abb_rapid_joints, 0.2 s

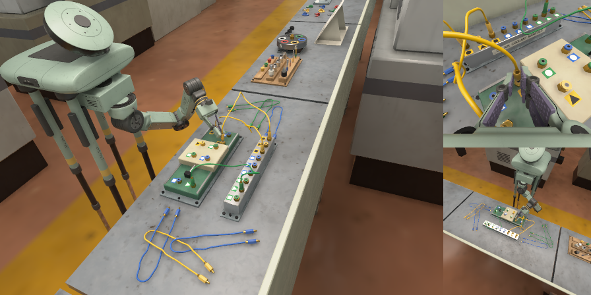R joints -85 54 47 136 96 93 0, 640 113 104, 68 -38 -63, -52 -85 -5, 13. Torso joints 593. Base. Camera 1175 -826 893, -39 67 -63, 90 43 -9
MoveAbsJ [-85.1,53.9,47.2,135.7,96.3,92.6,0.2], vmax, fine, tool0;
g_MoveTo 12.8;
Set_torso [593.2];
Set_base [0.0,0.0,0.0];

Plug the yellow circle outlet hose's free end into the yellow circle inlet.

MoveAbsJ [-85.8,52.2,48.6,136.2,97.5,92.6,1.2], vmax, fine, tool0;
g_MoveTo 0.0;
Set_base [0.1,0.2,0.0];
